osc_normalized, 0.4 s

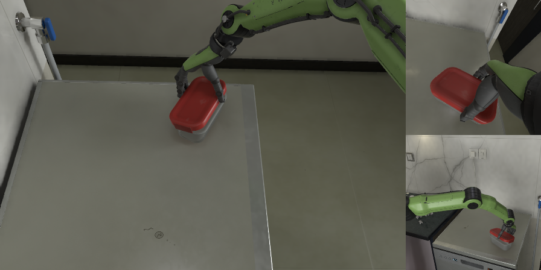R 456 -579 85, -10 34 -93, 91 -35 -23, 95, tips 15 -10 123, 21 101 125, 4 100 125, -12 97 121. Camera 485 77 868, -4 -56 -83, -100 1 4

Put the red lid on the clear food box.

[-0.034, 0.016, -0.031, 0.003, -0.100, -0.001, -0.67, 0.000, 0.000, 0.000, 0.000, 0.000, 0.000, 0.000, 0.000, 0.000, 0.000, 0.000, 0.000]
